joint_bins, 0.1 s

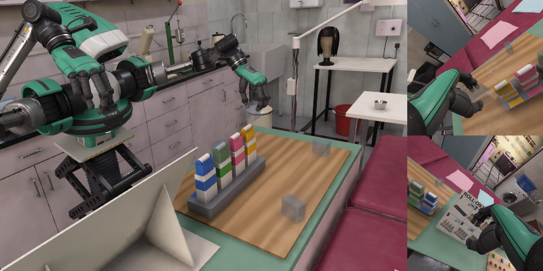R joints 113 57 -51 99 76 -107 35, 522 -281 358, 1 0 -100, 100 -1 1, 38, tips 15 20 125, 24 73 125, 6 73 126, -10 41 66, -21 39 59. L joints 116 46 -83 87 74 -78 40, 652 202 221, 0 0 -100, -100 2 0, 28, tips 15 -27 124, 24 -70 125, 6 -70 125, -11 -42 56, -22 -42 51. Torso joints 160. Base. Camera 1113 -637 546, -58 71 -40, 79 60 -9

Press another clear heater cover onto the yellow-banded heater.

128 128 128 128 128 128 128 100 128 128 128 128 128 128 128 128 128 128 128 128 128 128 128 129 119 128 123 125 126 132 36 128 128 128 128 128 128 128 128 128 128 128 128 128 128 128 128 128 128 128
